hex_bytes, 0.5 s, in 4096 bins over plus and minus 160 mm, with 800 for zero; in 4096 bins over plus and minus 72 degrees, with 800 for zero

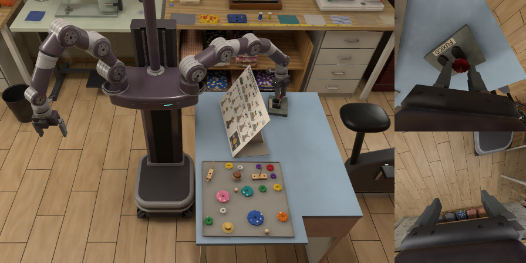R -626 1125 977, 0 100 0, 100 0 1, 94. L 500 1299 1434, 13 98 -18, 82 0 58, 38. Base. Camera 1374, 1 75 66, 100 -1 0

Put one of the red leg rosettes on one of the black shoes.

80080080080080080000082F8018F7800800800B1F800800800
